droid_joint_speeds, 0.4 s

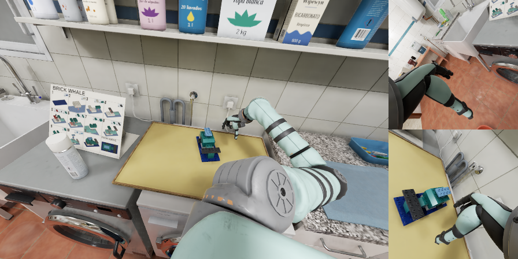R joints -50 42 69 111 98 -86 23, 107 -660 1005, -3 1 -100, 83 -56 -3, 52, tips 13 -5 104, 13 84 105, 5 37 62. L joints 76 54 -53 106 90 -105 96, 540 148 1095, 0 0 -100, -100 0 0, 81, tips 13 10 103, 18 -89 104, 3 -90 105. Torso joints 290. Base. Head -66 36. Camera 68 -81 1432, 28 -74 -61, -91 -41 7

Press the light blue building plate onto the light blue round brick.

[-0.02, -0.30, 0.07, 0.50, -0.61, -0.42, 1.45, 0.35, 0.000, 0.000, 0.000, 0.000, 0.000, 0.000, 0.000, 0.000, 0.000, 0.00, 0.00, 0.00, 0.00, 0.00, 0.00, 0.00, 0.00, 0.000, 0.000, 0.000, 0.000, 0.000, 0.000, 0.000, 0.000, 0.000, 0.000, 0.000, 0.000, 0.000, 0.00, 0.00]
